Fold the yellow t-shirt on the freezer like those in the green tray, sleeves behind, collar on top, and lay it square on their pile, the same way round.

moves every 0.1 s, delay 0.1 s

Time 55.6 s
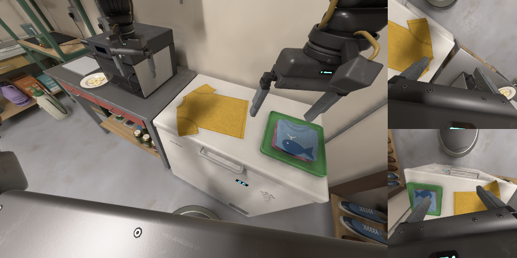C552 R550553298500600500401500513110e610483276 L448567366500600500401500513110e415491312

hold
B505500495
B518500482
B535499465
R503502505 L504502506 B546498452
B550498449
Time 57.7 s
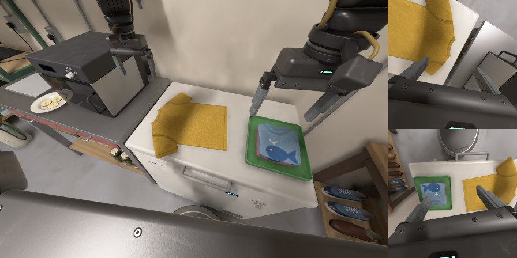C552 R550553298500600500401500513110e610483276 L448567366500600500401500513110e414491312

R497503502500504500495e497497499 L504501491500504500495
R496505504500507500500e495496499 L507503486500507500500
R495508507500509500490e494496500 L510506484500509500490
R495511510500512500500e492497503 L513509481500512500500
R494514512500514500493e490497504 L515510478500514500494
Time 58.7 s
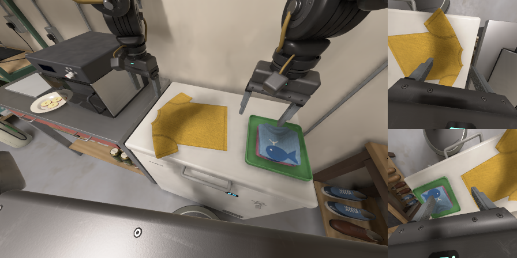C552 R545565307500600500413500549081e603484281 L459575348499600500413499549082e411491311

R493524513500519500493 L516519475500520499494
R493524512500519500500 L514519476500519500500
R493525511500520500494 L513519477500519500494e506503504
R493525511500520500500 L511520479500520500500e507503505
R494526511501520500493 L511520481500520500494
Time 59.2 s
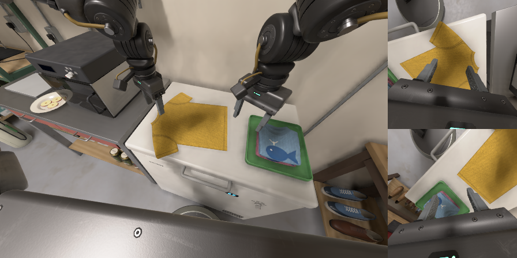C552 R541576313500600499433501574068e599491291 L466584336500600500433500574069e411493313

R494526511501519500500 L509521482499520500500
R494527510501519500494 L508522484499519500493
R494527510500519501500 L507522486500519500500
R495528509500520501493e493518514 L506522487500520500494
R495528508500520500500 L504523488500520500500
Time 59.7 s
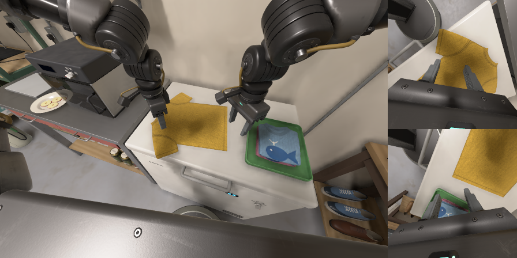C552 R539589318500600500460500592049e595500299 L470595329500600500460500592051e415497317

R495528508500520500495 L503523490500520500496
R495529507500519500500 L501524492500519499500
R496531508501519500496 L500525494500519499497e507513509
R496533507501519500500 L500527495500519500500e507515511
R496534506500519500497 L500528495500519500497e508516511
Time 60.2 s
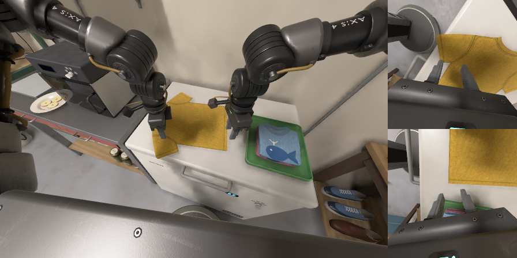C552 R537603322500600500492500600039e592509306 L471606325500600500492500600043e418503321

R497533505500518500500 L500528496500518500500e506520512
R498532504500516500500 L499528497500516500500
R499527502500510500500 L499524498500510500500
R500524501 L499521499
R500519500 L500516499
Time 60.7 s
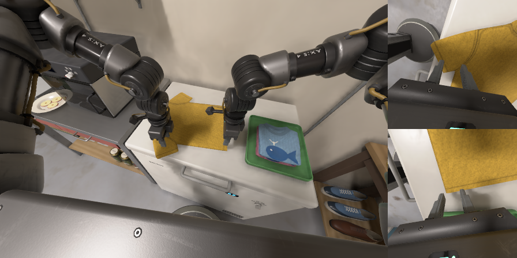C552 R535618323500600499516501599036e589521312 L471619323500600500516500599040e421512327

R500515500 L500512499
R500510500 L500509499
R500507500 L500506500
R500504500
L501501500
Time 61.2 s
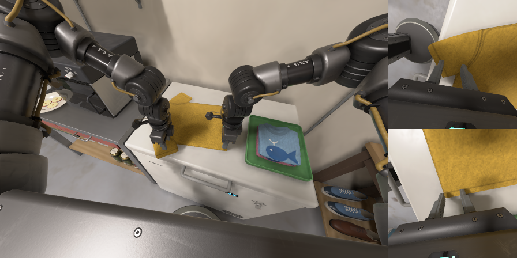C552 R535624324500600499516501599036e588526314 L471624323500600500516500599040e422517329

hold
hold
hold
R500502500 L499502499
R500504500501500500500 L498504498
R500507500 L497507497
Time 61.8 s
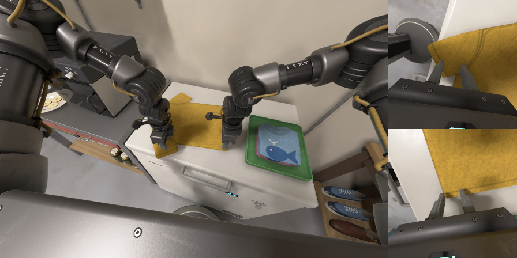C552 R535625324500600499516501599036e588527314 L471625323500600500516500599040e422518329

R500508500 L497508496
R500508500 L497508496
R499506500 L498506497
L499504498
hold
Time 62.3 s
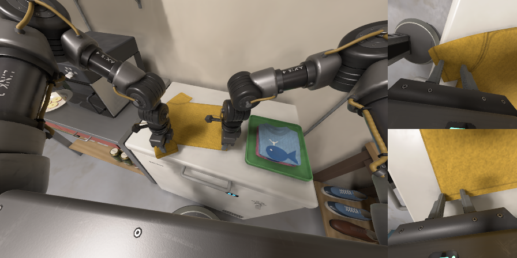C552 R535628324500600500516500599036e588530315 L469628321500600500516500599040e422520330

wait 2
R501501500 L500500500
L500501500
R500503500 L500502500
L500503500
R500503500 L500503500
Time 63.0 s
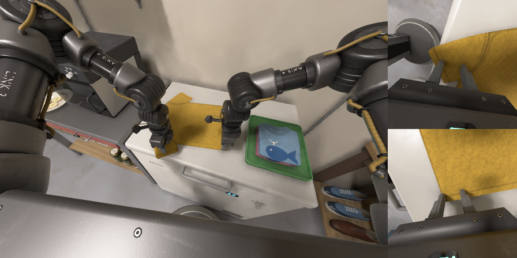C552 R535629324500600500516500599036e588530315 L469629321500600500516500599040e422521331

R500503500 L500503500
R500503500 L500502500
R500503500 L500503500
R500503500
hold
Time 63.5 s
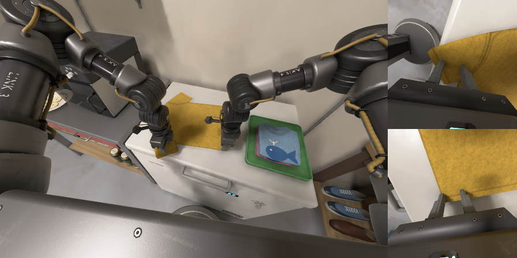C552 R535630324500600500516500599036e588531315 L469630321500600500516500599040e422522331

hold
R500503500500500501493 L500503501500500500492
R500503501
R500502502499500500490 L500502502500500500493
R501502502499500500500 L500502503
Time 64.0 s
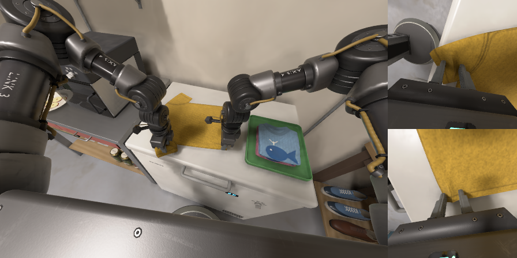C552 R535630324499600501516499599026e588531315 L469630322500600500516500599028e422522331

R501503502500500500495 L500502503500500500496
R501503502500500500500 L500503503
R501502502500500500496 L500502503500500500494
R501502503 L500502504
R501503503499500500495 L500503504500500500496
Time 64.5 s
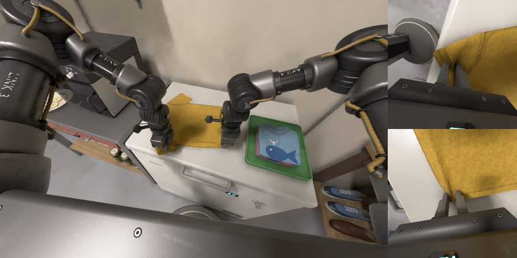C552 R535630325500600501516499599017e588531315 L470630323500600500516500599018e422522331

hold
R501503502500500500497 L501502503500500500495
R501503503
R501502503500500500497 L500503503500500500497
R501503503 L500503503
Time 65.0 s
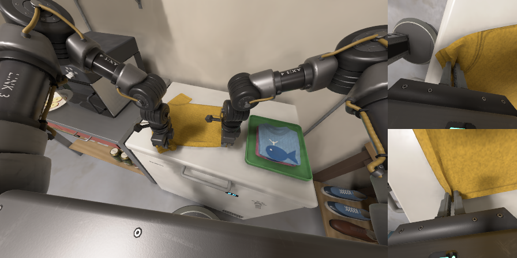C552 R536630326499600501516499599005e589531315 L470630324500600500516500599004e422522331

R501503503 L500503503
L500502503
R501502503 L500503503
R501503502
hold
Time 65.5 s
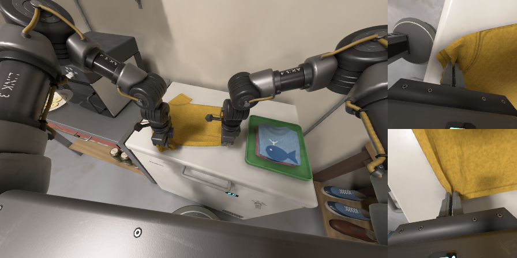C552 R536630327500600501516499599005e588531315 L470630325500600500516500599004e422523331

L500502501
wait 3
R500501500 L500501500
R500500500499499500500 L500499500499500500500
R500498499498499500500 L500497499498500501500
R500496497 L499495498497500501500
R500495495498500500500 L499494496497500501500
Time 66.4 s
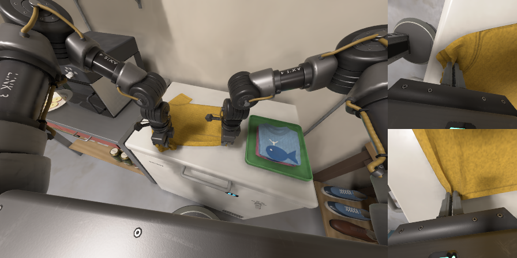C552 R536629327499600500516501599005e588531315 L470629324500600499516501599004e422522331

R499495493498500500500 L499495494496500501500
R499497492498500500500 L499496492496500501500
R498498490498500500500 L498498490495500501500
R498499488498500500500 L498498488495500500500
R498499486498500500500 L498499486495500500500
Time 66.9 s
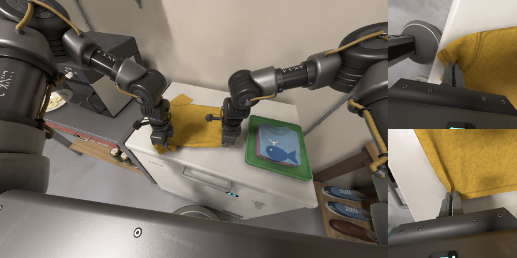C552 R535628323499600497516503599005e589530315 L469627321498600493516507598004e421521330

R498499484498500500500 L498498484495501501500
R498499482497500500500 L497499482495501501500
R497500481 L497499481495500501500
R497500480498500500500 L497500480495499501500
R497500482498500500500 L497499481495500501500
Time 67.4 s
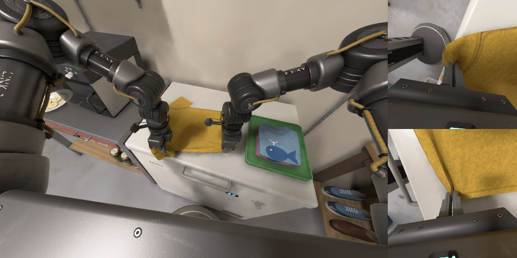C552 R534627316499600493516507599005e588530315 L468627314497599485516515598004e420521330

R498499483 L497499483e501499500
R498500487 L498500487497500500500e499499500
R498500490499500501500 L498500491498500500500
L499500495
hold
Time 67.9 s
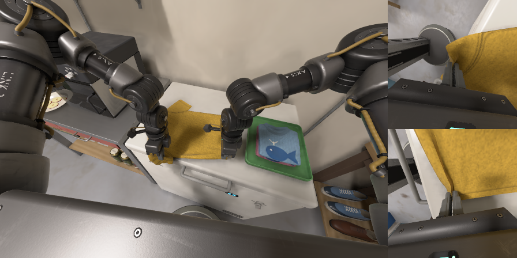C552 R533627309499600491516509598005e588531315 L467627307497598480516521597004e420522330

hold
hold
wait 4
R500499500 L500498500
R500498500499500500500 L500495501499500500500
R500497501498500500500 L501492503498500500500
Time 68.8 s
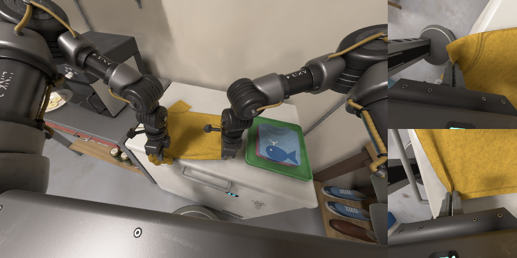C552 R533627308499600491516510598005e588531315 L467626306496598479516521596004e420522330

R500497501497500500500 L501489505497500501500
R501496502496500501500 L502486507496500501500
R501495503495501501500 L502484510496500501500
R501494505494501501500 L503483513495500500500
R501494505493500501500 L503483516495500500500
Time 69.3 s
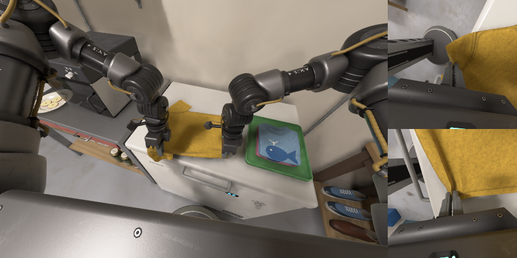C552 R533625309498599485516516597005e590530314 L468620310495596474516526595004e419518329

R501494506493500501500 L503484519495500501500
R501495506493500501500 L504485521495500501500
R502496507493500501500 L505487521495500501500
R502497507493500501500 L505489523495500501500e512495500
R501497508493500501500 L504492524495500501500e515494500
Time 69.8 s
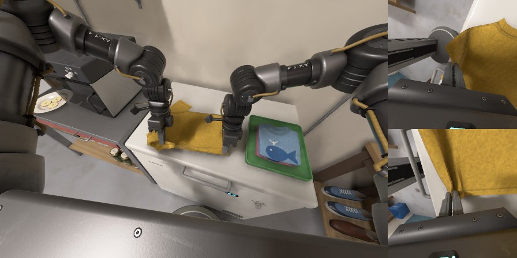C552 R534623312496596473516527595005e590530314 L469613319495594466515535593004e420514328

R501498507493500501500 L504494525495500501500
R501499507493500501500 L504498524495500501500
R501501506494500501500 L504503522495500501500e517511507
R501502506494500501500 L504508521495500501500e516518509
R501503506493500501500 L503510519495500501500e518519509
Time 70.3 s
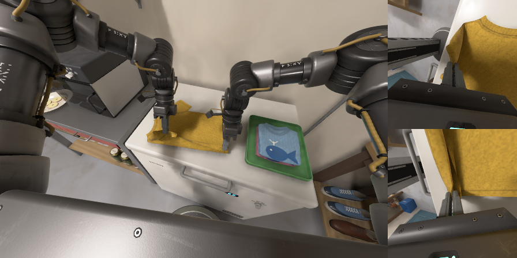C552 R534622316494593463515538591005e589531315 L471612330493590458515543589004e428514329

R501504505493500501500 L503512518495500501500
R501504505493500501500 L503513517495500501500
R501505504494500501500 L503516515495500501500
R501505504494500501500 L503517514495500501500
R501505503494500501500 L502518512495500501500
